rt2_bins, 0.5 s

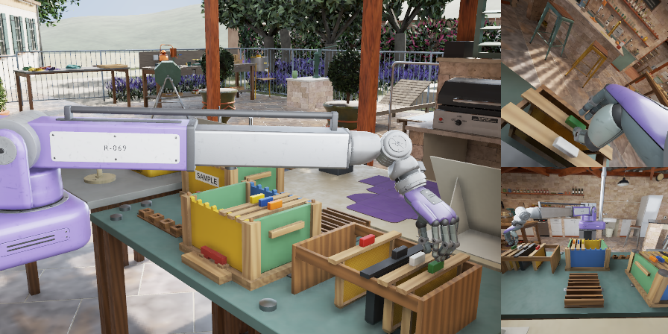R 676 -593 963, 0 -1 -100, 0 -100 1, 23, tips 15 28 122, 21 67 123, 4 67 123, -13 67 120, -28 69 108. Base. Camera -246 -1086 1398, 62 74 -25, 76 -65 0

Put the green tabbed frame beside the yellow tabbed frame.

0 128 128 108 128 128 128 191 128 128 128 128 128 128 128 128 128 128 128 128 128 128 128 128 128 128
